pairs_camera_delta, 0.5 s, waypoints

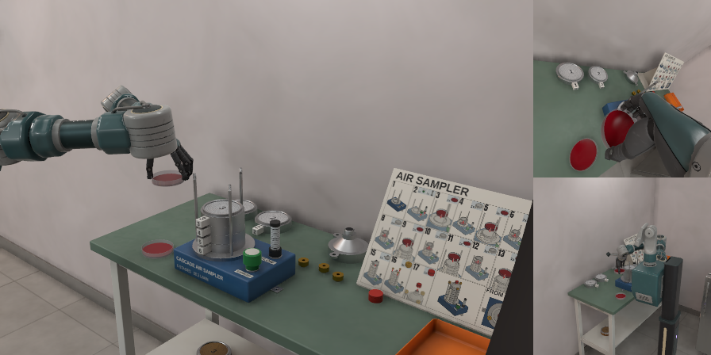R -259 -10 1599, 1 93 36, 100 -3 6, 80, tips 16 0 125, 21 94 126, 4 96 125, -13 92 121, -27 93 108. Base. Camera 772, -1 -94 -35

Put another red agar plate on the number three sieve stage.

position x=+76 y=-55 z=-77 rotation rx=-0.5 ry=-8.3 rz=-3.4 grip=-15 thumb thumb_x=-2 thumb_y=+15 thumb_z=+0 index index_x=+0 index_y=-6 index_z=+1 middle middle_x=+0 middle_y=-5 middle_z=+0 ring ring_x=+0 ring_y=-3 ring_z=+0 little little_x=+0 little_y=+0 little_z=+0 | base forward=+0 left=+0 turn_left=+0.0
